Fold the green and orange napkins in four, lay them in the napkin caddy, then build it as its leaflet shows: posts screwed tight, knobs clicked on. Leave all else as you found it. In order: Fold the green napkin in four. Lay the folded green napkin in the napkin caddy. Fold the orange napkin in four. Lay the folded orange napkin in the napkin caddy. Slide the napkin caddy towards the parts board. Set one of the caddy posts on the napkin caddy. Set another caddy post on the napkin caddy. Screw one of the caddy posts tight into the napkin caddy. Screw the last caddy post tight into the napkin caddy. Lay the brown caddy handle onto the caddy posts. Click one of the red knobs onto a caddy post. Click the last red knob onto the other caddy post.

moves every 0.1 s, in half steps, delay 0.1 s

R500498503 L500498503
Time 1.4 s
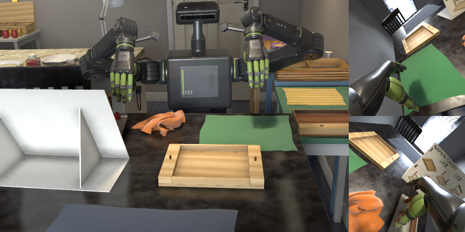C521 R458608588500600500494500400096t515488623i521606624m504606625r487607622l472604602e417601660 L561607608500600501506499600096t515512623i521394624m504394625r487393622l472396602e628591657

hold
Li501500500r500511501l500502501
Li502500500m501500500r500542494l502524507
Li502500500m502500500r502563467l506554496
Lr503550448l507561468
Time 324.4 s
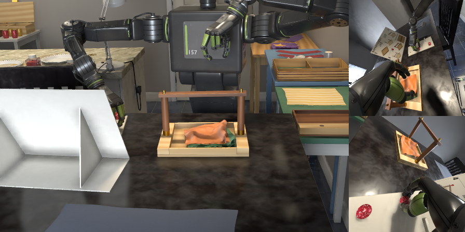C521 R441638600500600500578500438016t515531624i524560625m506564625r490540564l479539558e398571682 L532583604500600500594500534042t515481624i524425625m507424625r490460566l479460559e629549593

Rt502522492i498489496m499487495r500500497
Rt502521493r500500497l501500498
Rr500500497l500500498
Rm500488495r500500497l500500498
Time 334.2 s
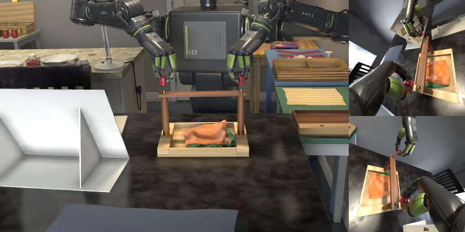C521 R487590566500600500578500438016t515530624i524559625m506563625r490543556l478542551e419546638 L545590560500600500585500552016t515468624i524438625m507436625r490457556l478458551e635565595

R497514517 L506508523t502481494i497509497e510496510
R497514511 L503510517
R499510507 L503508508
R499506504t501518494i499494498m499489495 L501504504
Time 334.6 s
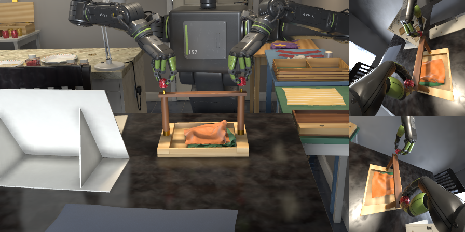C521 R486593569500600500578500438016t515530624i523559625m507563625r490543556l478542551e417547639 L546592564500600499585500552017t515469624i523438625m507436625r490457556l478458551e637564597

R500502503 L500500503
Rt501517495
hold
hold
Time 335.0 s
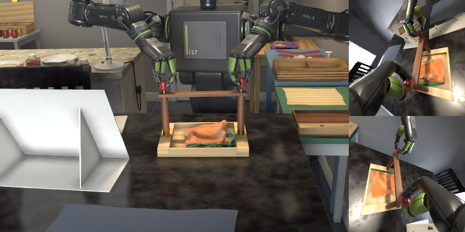C521 R486594569500600500578500438016t515530624i523559625m506563625r490543556l478542551e417548639 L546593564500600500585500552017t515469624i523438625m507436625r490457556l478458551e637565597

hold
R499500501 L499502501
R497504503 L497508503
R499506504 L497508503
R499506504 L499506501
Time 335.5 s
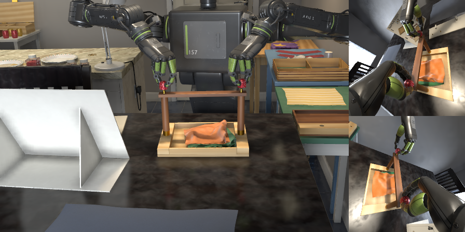C521 R486594569500600500578500438016t515530624i523559625m506563625r490543556l478542551e417548639 L546594564500600500585500552017t515469624i523438625m507436625r490457556l478458551e637565597

R499504501 L500504503
R499504501 L500504503
L500502503
R497504503 L499502501
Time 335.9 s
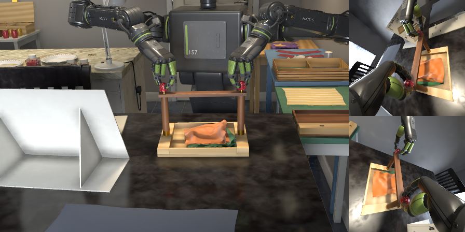C521 R486596569500600500578500438016t515530624i523559625m506563625r490543556l478542551e417549639 L546595564500600499585500552017t515469624i523438625m507436625r490457556l478458551e637566597

L499502501
hold
Rt501519494 L500498503
Rt500517494i499495498
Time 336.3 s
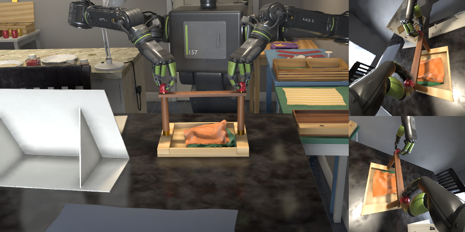C521 R486596569500600500578500438016t515530624i523559625m506563625r490543556l478542551e417549639 L546596564500600500585500552017t515469624i523438625m507436625r490457556l478458551e637566597

Rt501520493i499493498m500488495
Rt501522492i499491497m500487494 L500500503
R500500503t500517494i499494498m500489495e503494500 L500502503
R500502503 L500504503
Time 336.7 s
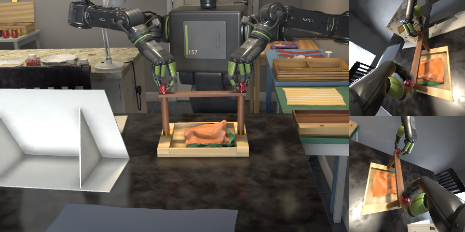C521 R486596569500600500578500438016t515531624i524559625m506563625r490543556l478542551e417548639 L546596564500600500585500552017t515469624i523438625m507436625r490457556l478458551e637566597

Rt500516495 L500504503
Rt500517495
Rt500518494m499488495
hold
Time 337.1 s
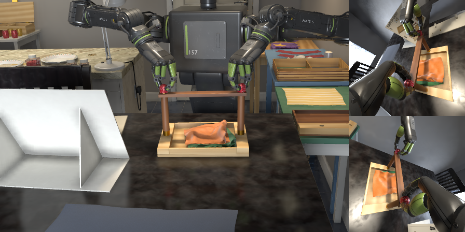C521 R486597569500600500578500438016t515530624i524559625m506563625r490543556l478542551e417548639 L546597564500600500585500552017t515469624i523438625m507436625r490457556l478458551e638566597

hold
hold
hold
R497500503
hold
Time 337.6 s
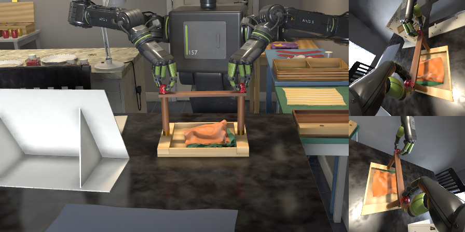C521 R486597569500600500578500438016t515530624i524560625m506563625r490543556l478542551e417548639 L546597564500600500585500552017t515469624i523438625m507436625r490457556l478458551e638566597

hold
Rt501521493i499492497m500487494 Lt502477492i499511496m499512495
Rt502524491i498491497m500485493 Lt503474490i498512495m499513494
Rt502526490i498489496m500484492 Lt503472489i498514495m499515494
R499504504 L499504501t502479492i498510496m500511495
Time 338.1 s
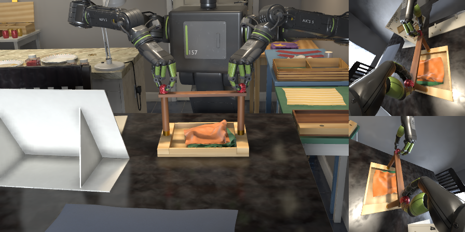C521 R486597569500600500578500438015t515531624i524559625m506563625r490543556l478542551e417548639 L546597564500600500585500552016t515468624i524438625m506436625r490457556l478458551e638566597

R499508504 L499508501
R497512503i498490497m499484493 L500512503t502476491i498511496m500513495
R499516501 L500516503t503471488i497513495m499514494
R499520501t502524491i498491497m498485493 L500520503t503469487i497514495m499515493
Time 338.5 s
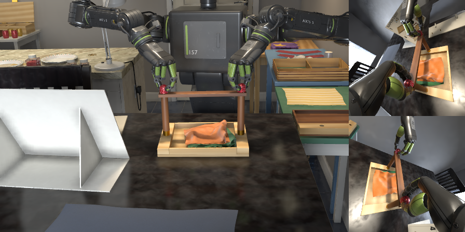C521 R486597569500600499578499438015t515531624i524559625m507563625r490543556l478542551e417549639 L546597564500600499585501552016t515469624i524439624m506436624r490457556l478458551e638567597

R497526503 L499526501
R497528503 L500528500t504470487
R496532501t503523492i498489496m500488496 L500532500504500499500
Rt504524491i498488495m500487495
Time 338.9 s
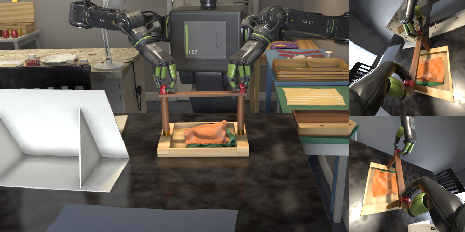C521 R487598569500600498578498438015t513531624i524559625m505564624r490543556l478542551e417549639 L546598564499600498585502552015t514468624i524439624m505436624r490457556l478458551e638567597

Rt504525490m500486495
hold
Rt505528489i497487495m500485494
R496528499t505530488i497486495m500483494 L500528500
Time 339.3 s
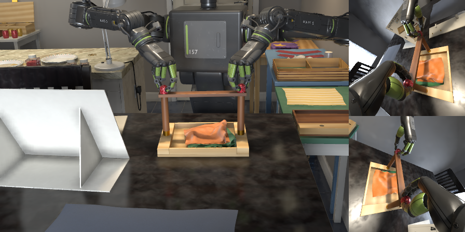C521 R486598569500600497578498438015t514531623i524558625m505564624r490543556l478542551e417550639 L546598564498600498585503552015t514468623i524439624m505436623r490457556l478458551e638567597

R496516499i497486494 L500516500
R497504500 L500504500
R497496500 L500496500
R496490501t504528489i498487495m500484494 L500490500t505469487m500515495
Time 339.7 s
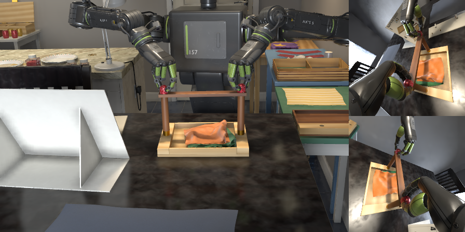C521 R486598569500600499578499438014t514531623i523558625m505564625r490543556l478542551e417549639 L546597564499600499585501552015t514468623i524439625m505436624r490457556l478458551e638567597

R496486501t504526490i498488495m501485494 L499486501
R497484503t503523491m501486494 L500484503
Rt503521492i497490496m500486494 L500486506t504471487
Rt502519494i497491497m499487495 L500490506t503472488m501515494
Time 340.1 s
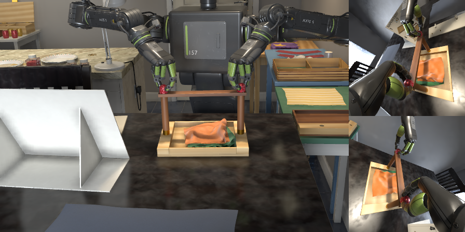C521 R486596569500600500578500438014t515532623i524558625m506564626r490543556l478542551e417549639 L546596564500600500585500552015t515467624i524438625m505436625r490457556l478458551e637566597

R500492506t502518494i498491497 Lt503474489i498514495m501514494
Rt502518494i498491497m500488495
Rt502517494i498492497 Lt502475490i498513495
Rm500489495 Lt502476491m499513495
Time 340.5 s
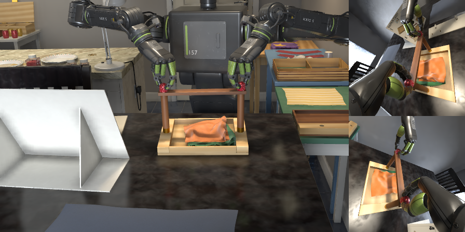C521 R486596569500600500578500438015t514531624i524559625m506564626r490543556l478542551e417548640 L546595564500600500585500552015t515468624i525438625m506436625r490457556l478458551e637566597

R500500503 L500500503i497512496
R500506503t502518494i498491497m500488495 L500506503t502477491
R499508504 L500506503
R497506503 L500506503
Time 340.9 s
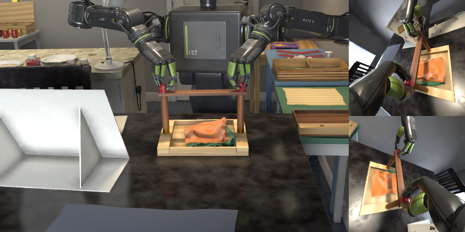C521 R486597569500600500578500438015t514531624i524559625m506564625r490543556l478542551e417549639 L546596564500600500585501552016t515468624i524438625m505436625r490457556l478458551e638567597

R497506500t502514496i499493498m500490496e503498497 L500506500
Rt502517495i499492497m500489496e503496497
Rt502519494 Lt502475490
Rt502520493i498492497m500488495
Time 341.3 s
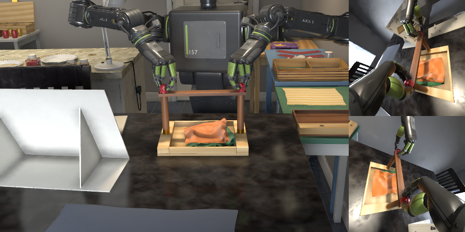C521 R486597570500600499578500438015t514531624i524558625m506564625r490543556l478542551e417549639 L546597565499600500585501552016t515468624i524438625m505437625r490457556l478458551e638567597

Rt502517494i498493497m500490496 Lt501478492i498510497m500510496
Rt501507498i499497499m500496498 Lt500491498i499504499m500504499
Rt500499500i500501500m500501500 Lt500501500i500499500m500499500
Rt500497500i500503500m500503500 Lt500503500i500497500m500497500
Rt500496500i500504500m500505500 Lt500504500i500495500m500495500
Rt499486500i501517500m500514500r500498503l501498502 Lt499514500i500486500m500486501r500502504l501502502
Rt499485500i501518500m500511500r500499503l500499503 Lt499514499m501489500r500501503l500501502
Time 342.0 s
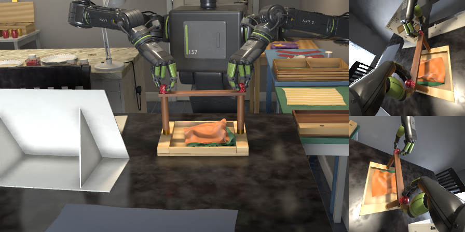C521 R486597569500600500578500438025t515525624i525563625m506568625r490543556l478542551e417549639 L546597564500600500585500552026t516474625i524434625m505432625r490457556l478458551e637567597

Rt500490500i499513500r500498506l501498506 Lt499510499m501493500r500502507l500501504
Rt500498500i498503500m500501500 Lt500502500r500500504l500501503
Rt500502500l500500502 Lr500500504l501502504
R500498503r500500502l500500502 Lr500500502l501502503
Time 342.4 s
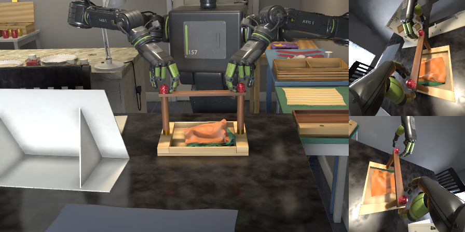C521 R486598569500600500578500438048t515514624i524578625m506577625r490541562l479539557e417549639 L546597564500600500585500552047t515485624i524423625m506423625r490459562l478460555e638567597

Rr500500502 Lt500499500r500500502l501501503
Rt500501500r500500502 Lt500499500r500500502
Rr500500502l500500501 Lr500501501
Lr500501501l500500501
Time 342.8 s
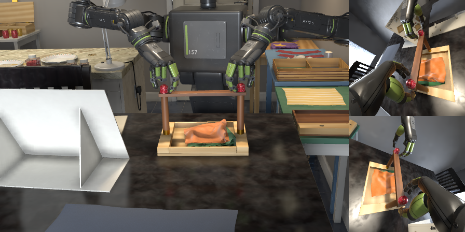C521 R486598569500600500578500438046t515516624i524577625m506577625r490541565l478539559e417549639 L546597564500600500585500552046t515484624i524423625m506423625r490459565l479461559e638567597

R500496503t500496500i500504500m500504500r500499501 L500496503t500504500i499496500m500496500
R500476503t500488500i500512500m500512500 L500476503t500512500i499488500m500488500
R499450504 L500450503i500489500
R489434514 L510432507
R477428528500502500500e491474528 L528428514
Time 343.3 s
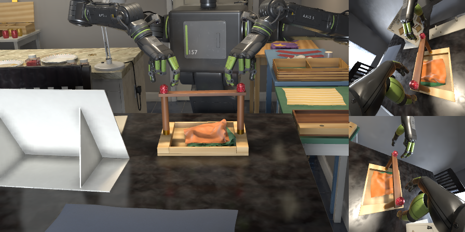C521 R486591569500600500578500438068t515506624i524588625m506588625r490540566l478539559e417547640 L546591564500600500585500552067t515494624i524412625m506412625r490460566l479461559e637565597

R459438549500504500500e476478552 L552438524
R445458569500504500500 L573456531
R433468578500506500500 L586466536
R429470579501506501500 L588470537
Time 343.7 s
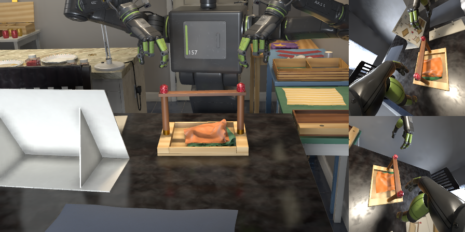C521 R474579583500600499576499435070t515504624i524589625m506589625r490540566l478539559e409544655 L562578570500600499585501552070t515496624i524411625m506411625r490460566l479461559e646563607

R429472579501506501500 L588470534
R430472578503506500500e470518583 L589472533
R439474566e479516572 L578474530
R452478554500504500500 L561478524
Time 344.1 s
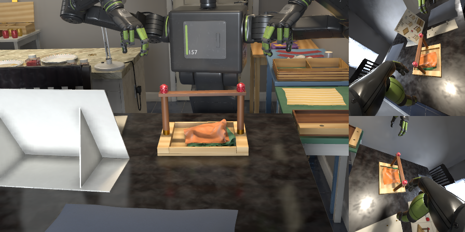C521 R461573597500600499574499432070t515504624i524589625m506589625r490540566l478539559e404547669 L578573576500600499585501552070t515496624i524411625m506411625r490460566l479461559e653565618

R473488532 L535488513
R490496513 L513496504
L501498501
hold
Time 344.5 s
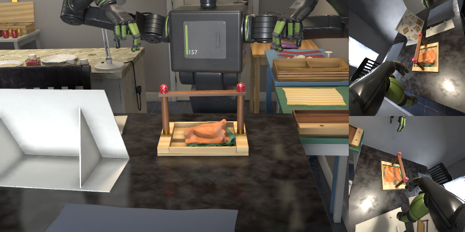C521 R457572603500600499573499431070t515504624i524589625m506589625r490540566l478539559e401550677 L584571579500600500585500552070t515496624i524411625m506411625r490460566l479461559e656567624

hold
hold
hold
hold
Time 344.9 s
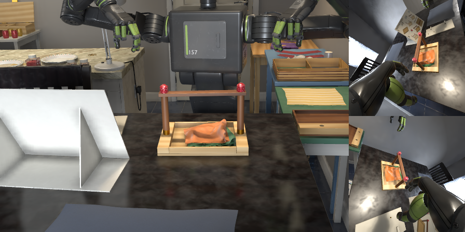C521 R457572602500600500573500431070t515504624i524589625m506589625r490540566l478539559e401550677 L584571579500600500585500552070t515496624i524411625m506411625r490460566l479461559e656567624

R499498501
hold
hold
hold
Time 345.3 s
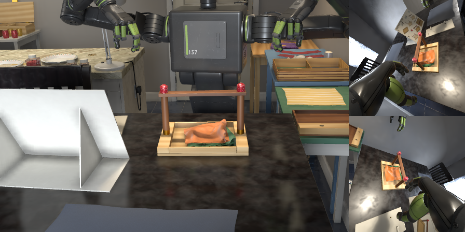C521 R456572602500600500573500431070t515504624i524589625m506589625r490540566l478539559e401550677 L584571579500600500585500552070t515496624i524411625m506411625r490460566l479461559e656567624

hold
hold
hold
hold
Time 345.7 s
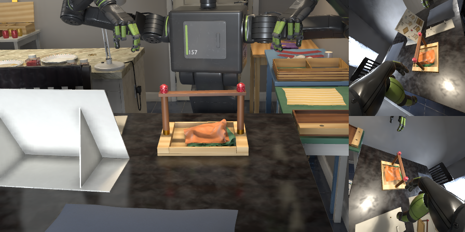C521 R456572602500600500573500431070t515504624i524589625m506589625r490540566l478539559e401550677 L584571579500600500585500552070t515496624i524411625m506411625r490460566l479461559e656567624

done
